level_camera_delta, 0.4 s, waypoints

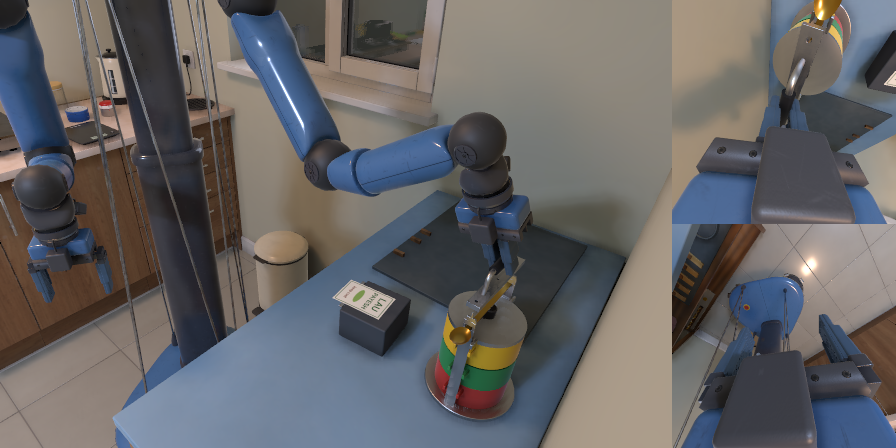R -485 577 657, 0 100 0, -96 0 -28, 94. L 280 420 563, 38 92 2, -71 28 65, 15. Base. Camera 716, 1 53 85, 100 -3 0

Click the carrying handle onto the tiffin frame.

R500500500 L500507501500500500493 B500500500
